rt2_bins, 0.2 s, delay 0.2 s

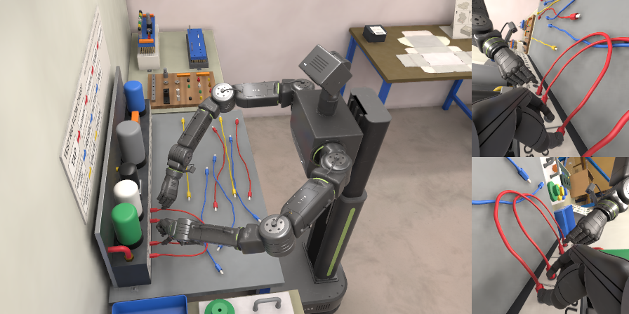R 642 52 88, 54 0 -84, -5 100 -3, 11, tips 13 23 104, 13 57 105, 5 36 62, -8 34 56, -18 33 50. L 642 210 89, 52 3 -85, -1 100 3, 12, tips 12 -22 104, 13 -57 105, 6 -37 62, -8 -34 55, -18 -33 50. Base. Camera 549 1044 1279, -13 -71 -69, -99 14 4

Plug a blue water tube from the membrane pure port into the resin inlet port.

0 122 116 129 120 128 107 220 128 128 128 128 128 128 128 128 128 128 128 128 128 128 128 123 135 129 137 128 153 218 128 128 128 128 128 128 128 128 128 128 128 128 128 128 128 128 128 128
